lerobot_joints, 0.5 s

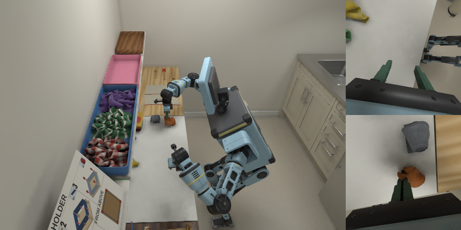R joints 127 64 -91 114 93 -92 51, 471 -320 99, -1 0 -100, -2 -100 0, 3. L joints 88 61 -29 120 105 -102 -29, 430 271 191, 3 -42 -91, -100 -8 0, 60. Torso joints 314. Base. Camera 518 1239 1348, -5 -78 -62, -100 5 2
{"right_j1.pos": 127.0, "right_j2.pos": 63.7, "right_j3.pos": -91.3, "right_j4.pos": 113.9, "right_j5.pos": 93.0, "right_j6.pos": -91.7, "right_j7.pos": 51.2, "right_grip.pos": 3, "left_j1.pos": 88.5, "left_j2.pos": 61.4, "left_j3.pos": -29.1, "left_j4.pos": 120.2, "left_j5.pos": 104.7, "left_j6.pos": -102.1, "left_j7.pos": -29.3, "left_grip.pos": 55, "t1.pos": 314.1, "forward.pos": 0.0, "left.pos": 0.0, "turn_left.pos": 0.0}

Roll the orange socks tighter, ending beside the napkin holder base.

{"right_j1.pos": 126.5, "right_j2.pos": 54.6, "right_j3.pos": -89.9, "right_j4.pos": 113.0, "right_j5.pos": 93.7, "right_j6.pos": -92.2, "right_j7.pos": 59.5, "right_grip.pos": 5, "left_j1.pos": 88.1, "left_j2.pos": 61.5, "left_j3.pos": -29.2, "left_j4.pos": 120.3, "left_j5.pos": 104.6, "left_j6.pos": -101.8, "left_j7.pos": -29.5, "left_grip.pos": 55, "t1.pos": 316.2, "forward.pos": -0.1, "left.pos": 0.1, "turn_left.pos": 0.0}
